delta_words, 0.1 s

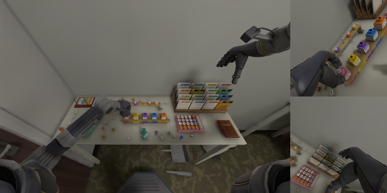R 342 260 371, 0 100 0, 0 0 100, 96, tips 15 -12 123, 21 106 124, 4 106 125, -13 107 122, -28 104 102. L -127 596 388, 0 100 -1, -39 0 -92, 32, tips 15 -23 125, 23 -70 126, 6 -70 125, -10 -40 66, -21 -39 60. Base. Head 0 48. Camera 695, 0 74 67, 100 0 0

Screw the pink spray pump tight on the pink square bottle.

R right 0 tipaway 0 L left 1 away 1 ccw 26 tipleft 1t500500500i500500500m500501500r500500500l500500500 B500500500 E500500
